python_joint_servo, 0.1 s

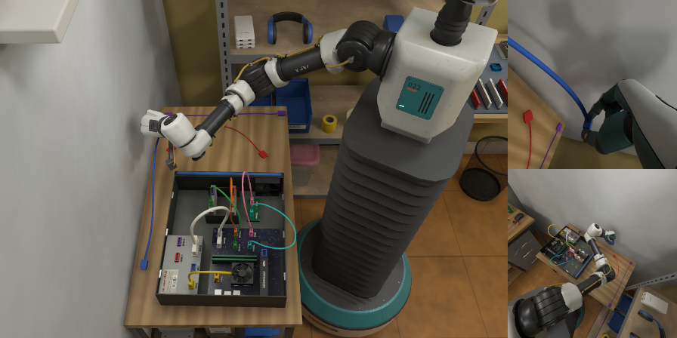R joints 0 54 84 0 -101 44, 262 -684 208, -64 -26 -72, 37 -93 1, 6, tips 14 32 124, 16 62 126, 7 45 63, -10 43 56, -22 42 51. Torso joints 445. Base. Camera 908 9 1215, -52 -29 -81, -48 87 0
arm.servo_j([0.008, 0.944, 1.469, 0.005, -1.771, 0.770])
arm.gripper.move(0.006)
arm.move_thumb(0.014, 0.032, 0.124)
arm.move_index(0.016, 0.062, 0.126)
arm.move_middle(0.007, 0.045, 0.063)
arm.move_ring(-0.010, 0.043, 0.056)
arm.move_little(-0.022, 0.042, 0.051)
torso.move(0.445)
base.move(0.000, 0.000, 0.000)

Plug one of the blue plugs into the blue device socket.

arm.servo_j([0.236, 0.826, 1.415, -0.146, -1.840, 0.645])
arm.gripper.move(0.000)
arm.move_thumb(0.016, 0.046, 0.120)
arm.move_index(0.017, 0.048, 0.122)
arm.move_ring(-0.010, 0.043, 0.055)
arm.move_little(-0.021, 0.041, 0.051)
